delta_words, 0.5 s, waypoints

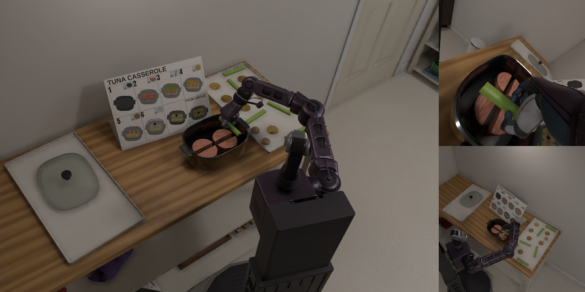R 124 1296 1276, -1 100 -1, -82 -1 -58, 9, tips 15 23 91, 17 52 92, 5 38 53, -8 35 48, -18 35 43. Base. Camera 1398, 5 74 67, 100 -6 0

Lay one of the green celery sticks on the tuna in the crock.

R right 2 down 42 away 3 tipaway 0 close 9t500506497i500491495m500500500r500499501l500500500 B500500500
